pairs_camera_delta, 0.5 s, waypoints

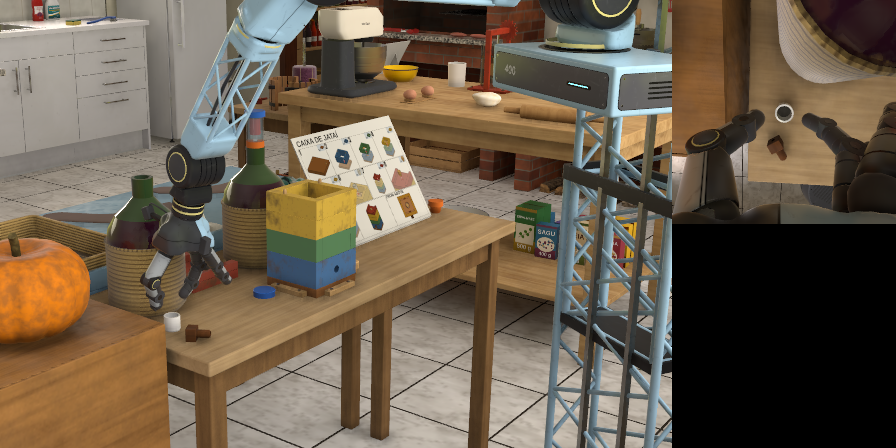R -318 135 1930, -23 88 42, 59 -22 78, 50, tips 0 -38 176, 30 125 157, 0 35 178, -30 123 159. Base. Camera 752, 1 -96 -28

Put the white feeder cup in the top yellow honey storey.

position x=-1 y=+34 z=+14 grip=+1 thumb thumb_x=+0 thumb_y=+0 thumb_z=+0 index index_x=+0 index_y=+1 index_z=-1 middle middle_x=+0 middle_y=+1 middle_z=+0 ring ring_x=+0 ring_y=+3 ring_z=-2 | base forward=+0 left=+0 turn_left=+0.0
